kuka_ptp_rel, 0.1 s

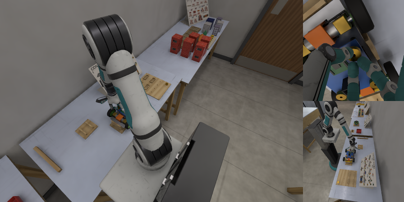R joints 22 27 124 -1 29 64, 456 -164 978, 0 -1 -100, 8 -100 1, 12, tips 0 -14 147, 112 -37 130, 8 12 147, -9 11 147, -113 -37 129. Torso joints 799. Base. Camera -18 125 1735, 32 -49 -81, -83 -55 0

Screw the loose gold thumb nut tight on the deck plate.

PTP_REL {A1 0.05, A2 0.09, A3 -0.08, A4 0.25, A5 0.18, A6 -11.59}
GRIP(11.9)
